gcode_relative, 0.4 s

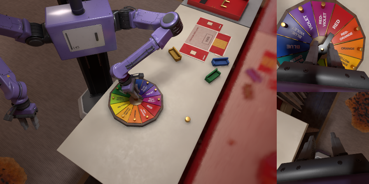R 487 -341 154, 38 -9 -92, -22 -97 0, 41. L 409 207 94, 18 38 -91, 90 -43 -1, 26. Base. Camera 981 53 1029, -52 15 -84, 27 96 0

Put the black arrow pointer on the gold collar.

T2 G91 G1 X0.8 Y-0.3 Z-8.4 A-0.1 B-0.2 C0.0 S16.5
